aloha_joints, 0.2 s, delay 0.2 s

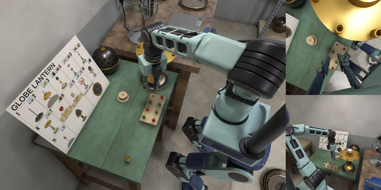R joints -89 40 -98 126 43 67 7, 369 74 137, 1 -2 -100, -61 -79 1, 32. Torso joints 254. Camera 136 575 799, 29 -54 -79, -88 -48 0
[-1.559, 0.706, -1.708, 2.201, 0.758, 1.162, 0.118, 0.23, 0.254]

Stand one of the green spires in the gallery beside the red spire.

[-1.459, 0.701, -1.545, 2.261, 0.847, 1.039, 0.051, 0.23, 0.254]
